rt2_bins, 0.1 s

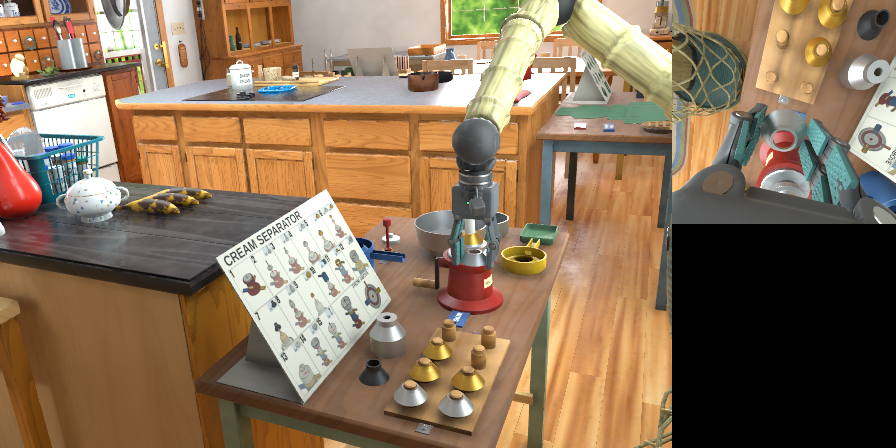R 535 91 176, 0 0 -100, 100 4 0, 54. Base. Camera 206 1205 668, 47 -82 -34, -88 -48 -7

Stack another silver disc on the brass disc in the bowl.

0 133 114 138 128 128 128 140 128 128 128
